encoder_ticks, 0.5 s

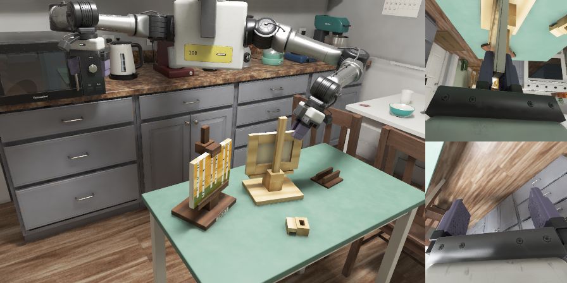R joints 101 58 -91 103 97 -97 45, 509 -331 395, 0 0 -100, 0 -100 0, 94. L joints 47 73 -59 110 93 -61 141, 465 357 213, 18 -43 -88, 92 38 0, 13. Torso joints 427. Base. Camera 1500 172 654, -90 -9 -43, -11 99 4
3194,2712,1015,3220,3155,946,2560,94,2585,2883,1378,3295,3106,1350,3653,13,427,0,0,2048

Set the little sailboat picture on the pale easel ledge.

3194,2713,1015,3221,3156,946,2561,94,2583,2879,1376,3291,3104,1348,3652,32,427,0,0,2048
